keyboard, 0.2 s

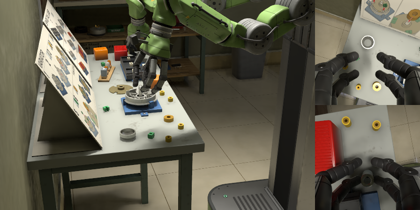R -88 563 1870, -1 94 33, 100 0 4, 14, tips 18 -16 144, 18 14 144, -18 17 145, -18 -18 145. L -41 454 1166, -30 94 -17, -49 0 87, 30, tips 18 23 147, 18 -23 147, -18 -23 147, -18 23 147. Base. Camera 605, 0 40 91, 100 1 0

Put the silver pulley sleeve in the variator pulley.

R> z2 thumb 0 -3 2 index 0 5 3 middle 0 9 3 ring 0 -10 2
